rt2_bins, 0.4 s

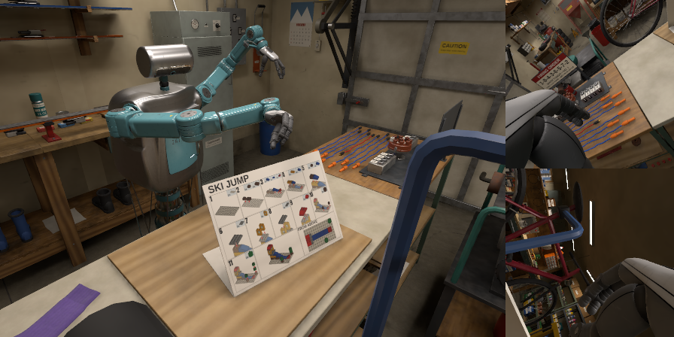R 688 -207 343, 14 -84 -52, 66 -31 68, 22, tips 16 28 125, 23 65 125, 7 65 125. L 347 478 407, 0 0 -100, -100 0 0, 96, tips 15 12 123, 21 -106 124, 4 -106 125. Base. Camera 1000 -942 657, -42 79 -45, 88 47 1

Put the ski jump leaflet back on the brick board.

1 128 128 128 128 128 128 196 128 128 128 128 128 128 128 128 128 128 128 128 128 128 128 0 128 128 128 128 128 128 128 128 128 128 128 128
